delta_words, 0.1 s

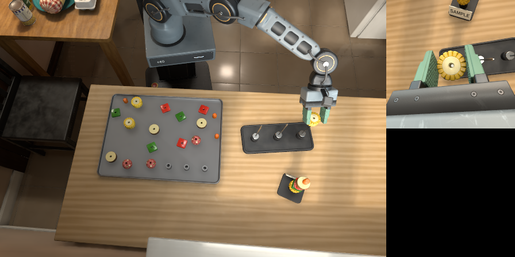R 372 824 337, 3 71 -70, -100 0 -4, 43. Camera 1865, -3 94 35, 100 4 0

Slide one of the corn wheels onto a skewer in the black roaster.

R right 15 down 14 tipaway 0 close 8
